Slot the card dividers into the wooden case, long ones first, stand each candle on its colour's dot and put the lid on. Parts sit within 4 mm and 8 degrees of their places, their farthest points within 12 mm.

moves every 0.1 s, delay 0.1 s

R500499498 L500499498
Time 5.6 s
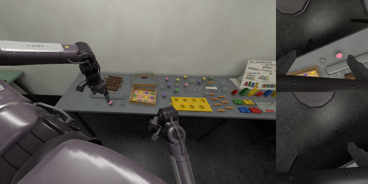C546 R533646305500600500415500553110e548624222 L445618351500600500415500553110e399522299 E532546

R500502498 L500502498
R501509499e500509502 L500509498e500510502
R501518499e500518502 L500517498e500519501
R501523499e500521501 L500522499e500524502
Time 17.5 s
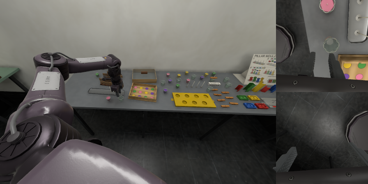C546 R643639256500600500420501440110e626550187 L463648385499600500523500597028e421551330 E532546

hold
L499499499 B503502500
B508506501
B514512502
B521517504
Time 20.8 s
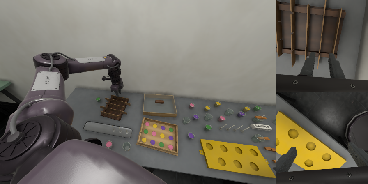C546 R644639256500600500420500440110e626550187 L463648385499600500523500597028e421550329 E532546

L497505499
L493513500
L487524501500502500500
L485534500
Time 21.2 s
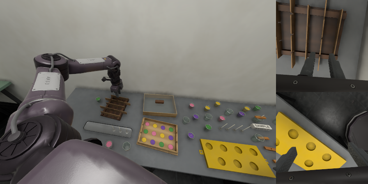C546 R644639256500600500420500440110e626550188 L461651385499600500523500597028e421552330 E532546

L488539499500502499500
L494538500
L497529500
L499517499
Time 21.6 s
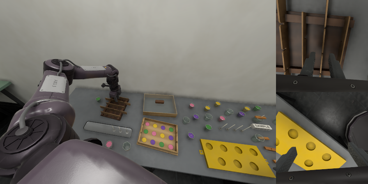C546 R644639256500600500420500440110e626550188 L457667385500600500526500597028e424558331 E532546

L500507498
hold
hold
hold
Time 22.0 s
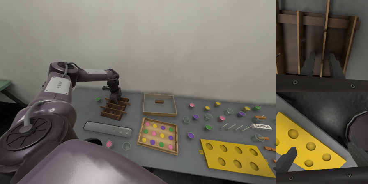C546 R643639256500600500420500440110e626550188 L456672385500600500526500597028e425560331 E532546

L500499500500500500472
hold
hold
hold
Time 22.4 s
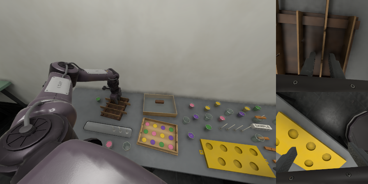C546 R644639256500600500420500440110e626550188 L456672385500600500526500597028e426560331 E532546

L499499498
hold
hold
hold
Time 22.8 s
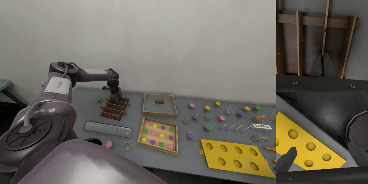C546 R644639256500600500420500440110e626550188 L456672385500600500526500597003e426560331 E532546

L500498499
L500492499
L499484499
L500471498
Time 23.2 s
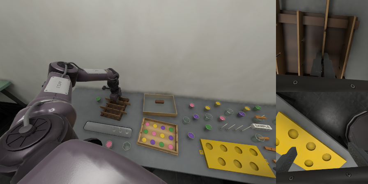C546 R644639256500600500420500440110e626550187 L456671385500600500526500597002e425560331 E532546

L501460497e491482497
L508456492
L517459486500500501500
L526470478
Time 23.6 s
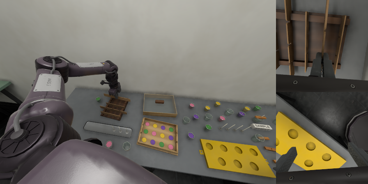C546 R644639256500600500420500440110e626550188 L458655384501600500526499597002e420553328 E532546

L533482472
L538491470
L540497469500499501500
L539500468e520497510
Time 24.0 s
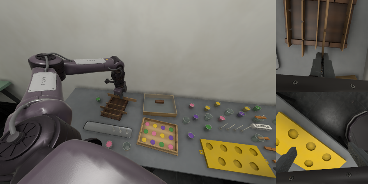C546 R644639256500600500420500440110e626550188 L472646373499600501526499597002e419550329 E532546

L539500468500500501500
L539500468
L539500468
L539499469500499500500
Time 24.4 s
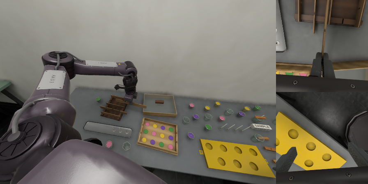C546 R644639256500600500420500440110e626550188 L490647359497600501525500597002e428551333 E532546

Re501500502 L538500469500499501500e536499510
L539500468e541492509
L539499468e544494506
L539499469500500500500e543499504
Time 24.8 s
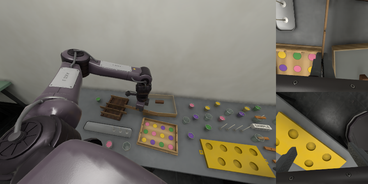C546 R643639256500600500420500440110e626550188 L508646346496600501524500597002e443549337 E532546

L538500469500500501500e546494502
L537504470e547495499
L535510471
L529519476
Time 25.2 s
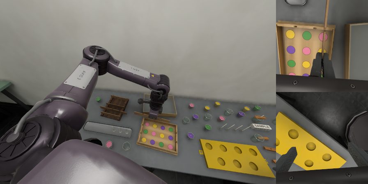C546 R643640256500600500420500440110e625550188 L528648331495600501524500597002e467549338 E532546

L520526483500499500500
L510524491
L502516496
L499508499
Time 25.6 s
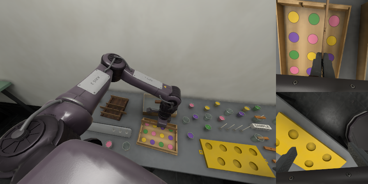C546 R643640256500600500420500440110e625550188 L536657325494600501523500597002e475555336 E532546

hold
hold
hold
hold
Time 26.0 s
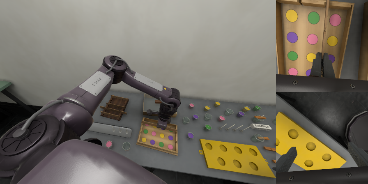C546 R643639256500600500420500440110e626550188 L536660324495600501523500597002e476556336 E532546

L498499500
hold
L497499500
hold
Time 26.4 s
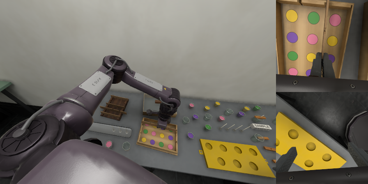C546 R643639256500600500420500440110e625550188 L536660324494600501523500597002e476556336 E532546

hold
L499500500
L500500500
L502501499500501499500
L505503497
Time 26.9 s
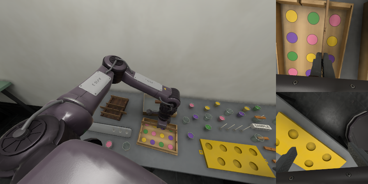C546 R643639256500600500420500440110e625550188 L536660325494600501523500597002e476556336 E532546

L504506497
L501508499
L499508500
L498507500
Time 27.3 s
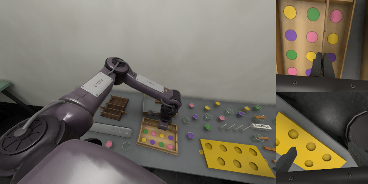C546 R643640256500600500420500440110e625550188 L538662324495600501524500597002e477558336 E532546

L500504499
L502501499
L501499499
hold
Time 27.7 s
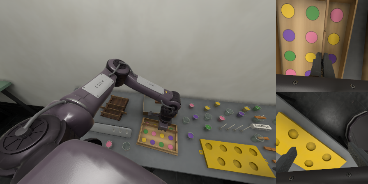C546 R643639256500600500420500440110e625550188 L539665324495600501524500597002e479559335 E532546

L499501499
L498504499
L498509500500500498500
L498513500500500497500e498505500
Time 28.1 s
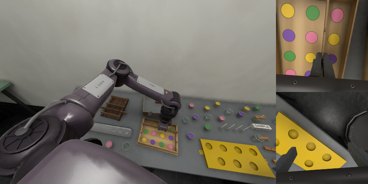C546 R643639256500600500420500440110e625550188 L539665324495600501524500597002e479560335 E532546

L498514500499500497500
L498513500499500497500
L498509500
L498505500
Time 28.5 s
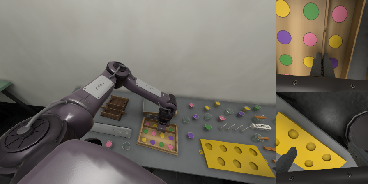C546 R643639256500600500420500440110e625550188 L538672324500600500524500597002e477563335 E532546

L499502500
hold
hold
hold
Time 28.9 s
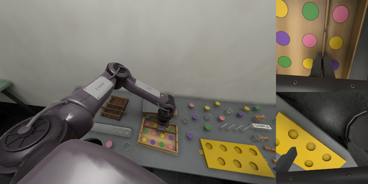C546 R643639257500600500420500440110e626550188 L539673324500600500524500597002e477563335 E532546

L499501500500500500526
hold
hold
hold
hold
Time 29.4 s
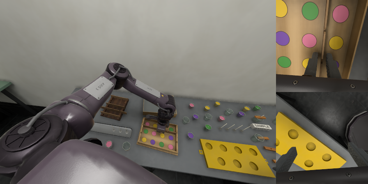C546 R643639256500600500420500440110e625550188 L539673324500600500524500597025e477563335 E532546

L498499499
L498495499
L498488500
L498477500
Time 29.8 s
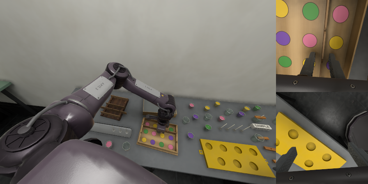C546 R643639256500600500420500440110e625550188 L538672324500600500524500597028e477563335 E532546

L497464500
L489459504e485476506
Re501501504 L478463509e476475507
L465473515
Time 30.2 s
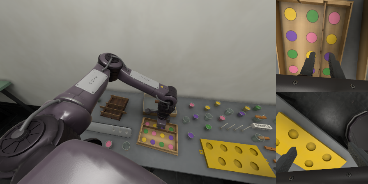C546 R643638256500600500420500440110e625549188 L535655325500600501524499597028e471554337 E532546

L457485520
L452495521
L452498522500501500500
L452499522e457494495
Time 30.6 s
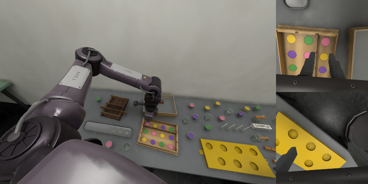C546 R643639256500600500420500440110e626550188 L517650334500600500524499597028e453549339 E532546

L452500521
L452500521
L451500521
L452499522500501500500
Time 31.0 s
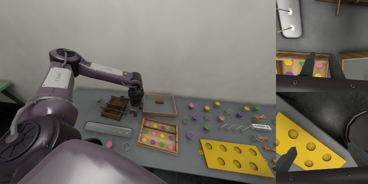C546 R643640256500600500420500440110e626550188 L496651344500600500525500597028e432549335 E532546

L452500522
L452500522
L452500522
L454499521
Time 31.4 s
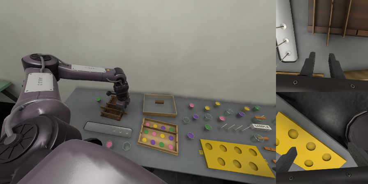C546 R644640256500600500420500440110e626550188 L472651355501600500526500597028e412550324 E532546

L456499520
L463499516500500501500
L475499511
L487499506
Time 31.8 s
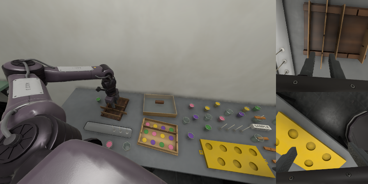C546 R644640256500600500420500440110e626550188 L457651361500600500526500597028e406551318 E532546

L495500502500500500500
hold
hold
L500499498
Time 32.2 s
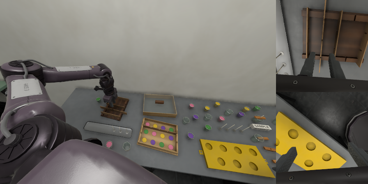C546 R644640256500600500420500440110e626550188 L455651363500600500526500597028e405551317 E532546

L498502499
L496506500
L493516500
L490527501
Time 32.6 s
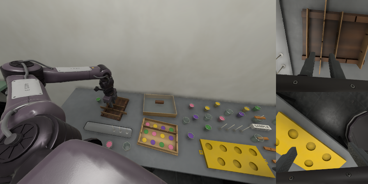C546 R644640256500600500420500440110e626550188 L454654363500600500526500597028e405551318 E532546

L491534501501500500500
L494536500
L498530500
L499520499
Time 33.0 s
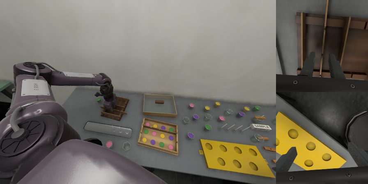C546 R644640256500600500420500440110e626550188 L451669363500600500526500597028e408554320 E532546

L500510499
L500503498
hold
L499499499
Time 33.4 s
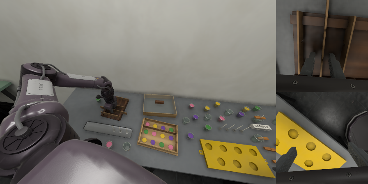C546 R644640256500600500420500440110e626550188 L451673363500600500526500597028e410556322 E532546

hold
L500499499500500500472
L500499499
hold
hold
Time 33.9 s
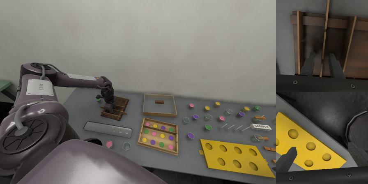C546 R644640256500600500420500440110e626550188 L451673363500600500526500597022e410556322 E532546

hold
L499500499
L499496499
L499489499
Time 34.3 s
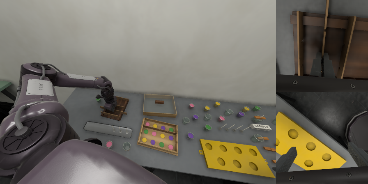C546 R644640256500600500420500440110e626550188 L450673363500600500526500597002e410556322 E532546

L500478499
L501465499
L506458496
L512457490
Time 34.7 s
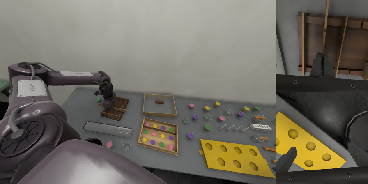C546 R644640256500600500420500440110e626550188 L451661363500600501526499597002e406554319 E532546

L522464484
L532475478
L539487474500500501500
L541495473500499501500
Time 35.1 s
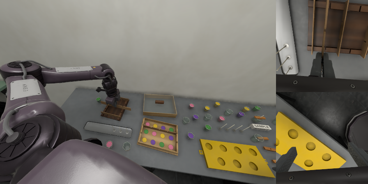C546 R644640257500600500420500440110e626550188 L463647356500600501526499597002e405552317 E532546

L541499472
L541500472500500501500
Re500500502 L541500472e535497523
L542499472e537496521
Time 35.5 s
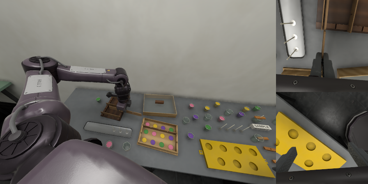C546 R644640256500600500420500440110e626550188 L482647344498600501525500597002e414552325 E532546

L541499472500499500500e542500520
L541500471500499501500e545501518
L541500472e547500516
Re501503502 L541500472e550493512
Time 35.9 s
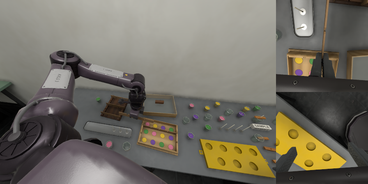C546 R643640256500600500420500440110e626550188 L500647332496600501525500597002e432550335 E532546

L541499472500500500500e555494508
L540499473500500501500e554499504
L540501473e554493500
L540506473500499500500e554495496
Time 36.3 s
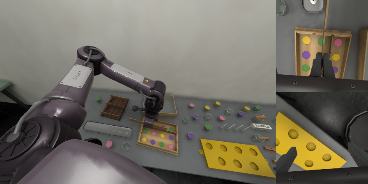C546 R643639256500600500420500440110e626550188 L519646320495600501524500597002e455548339 E532546

L534514476
L525524482
L515525489
L506520495
